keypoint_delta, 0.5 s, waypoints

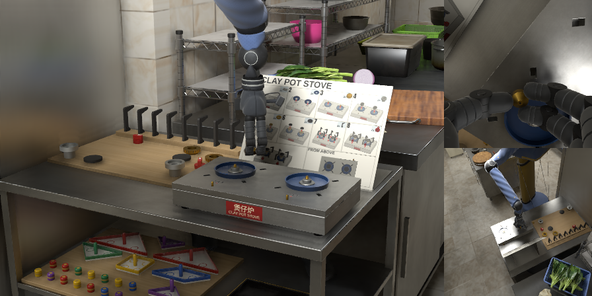R 74 557 1772, -1 100 0, 11 0 -99, 8, tips 0 -17 158, 15 16 160, -15 11 159. Base. Camera 1450, -1 29 96, 100 2 0

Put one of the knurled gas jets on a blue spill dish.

R599485395492501487508501510t500503499i500495498m500498498 B500500500
